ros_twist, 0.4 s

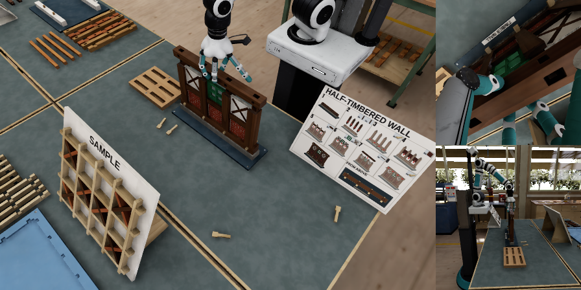R 432 -121 326, 4 0 -100, 100 -1 4, 38, tips 0 -23 145, 115 -38 127, 16 24 152, -16 24 152, -109 -35 132. Base. Camera 1017 441 1007, -43 -41 -81, -68 73 -1

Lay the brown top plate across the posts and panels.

twist: {linear: {x: -0.003, y: 0.000, z: -0.016}, angular: {x: -0.02, y: -0.12, z: 0.00}}
gripper: {position: 0.023}
thumb: {thumb_x: 0.000, thumb_y: 0.000, thumb_z: 0.000}
index: {index_x: 0.000, index_y: 0.000, index_z: 0.000}
middle: {middle_x: 0.000, middle_y: 0.000, middle_z: 0.000}
ring: {ring_x: 0.000, ring_y: 0.000, ring_z: 0.000}
little: {little_x: 0.000, little_y: 0.000, little_z: 0.000}
cmd_vel: {linear: {x: 0.000, y: 0.000}, angular: {z: 0.000}}
